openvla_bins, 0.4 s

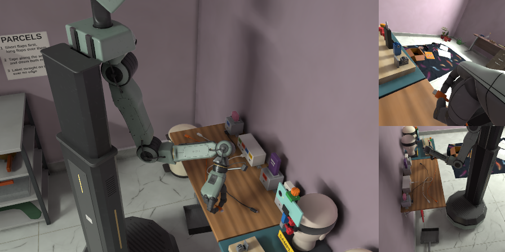R 121 356 1494, 15 89 43, -67 42 -62, 5, tips 22 38 128, 24 69 131, 8 54 76, -14 52 67. Base. Camera 1244, 2 -80 -60

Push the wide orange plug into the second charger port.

124 75 121 126 81 95 0 129 131 127 129 125 126 128 128 128 128 128 128 128 128 128
